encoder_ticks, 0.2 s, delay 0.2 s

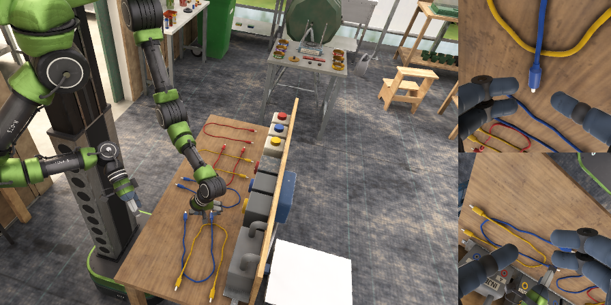R joints -50 -54 136 -58 -83 -69, 238 -245 999, 35 -5 -93, -63 73 -28, 30, tips 0 -24 130, 12 23 131, -12 23 131. L joints -42 27 50 15 -99 67, 453 -77 868, 18 34 -92, -90 -31 -29, 30, tips 0 24 129, 12 -23 131, -12 -23 131. Torso joints 784. Base. Camera 654 -804 1895, -14 73 -67, 96 26 8
1478,1434,3592,1387,1102,1264,30,0,-24,130,12,23,131,-12,23,131,1575,2354,2619,2214,920,2815,30,0,24,129,12,-23,131,-12,-23,131,784,0,0,2048

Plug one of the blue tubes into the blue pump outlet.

1478,1434,3592,1388,1102,1264,30,0,-24,129,12,23,131,-12,23,131,1596,2412,2429,2204,1047,2758,24,0,20,129,12,-19,131,-12,-19,131,784,0,0,2048
